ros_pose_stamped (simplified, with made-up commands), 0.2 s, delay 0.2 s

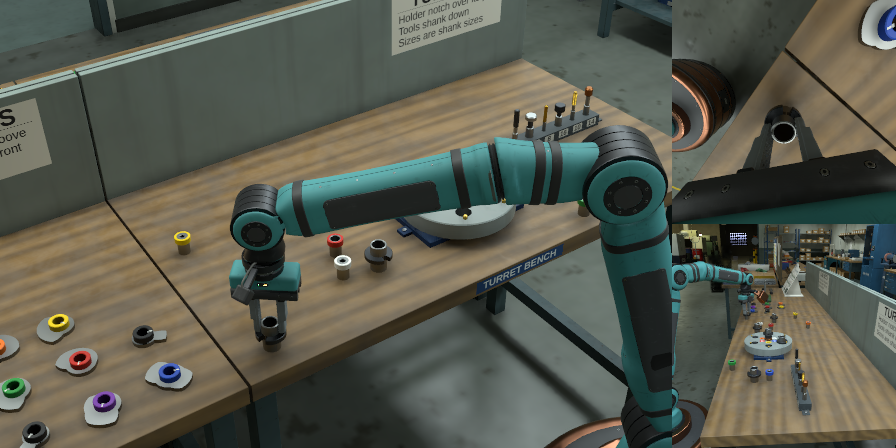R 423 616 54, 0 0 -100, 57 82 0, 31. Base. Camera -675 1038 1102, 72 -37 -59, -47 -88 -3
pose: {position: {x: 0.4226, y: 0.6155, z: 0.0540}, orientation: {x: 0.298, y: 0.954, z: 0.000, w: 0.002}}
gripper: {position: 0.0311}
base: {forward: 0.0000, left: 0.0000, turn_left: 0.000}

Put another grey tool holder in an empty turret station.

pose: {position: {x: 0.4503, y: 0.5612, z: 0.1072}, orientation: {x: 0.375, y: 0.927, z: 0.002, w: 0.003}}
gripper: {position: 0.0002}
base: {forward: -0.0001, left: -0.0002, turn_left: 0.000}
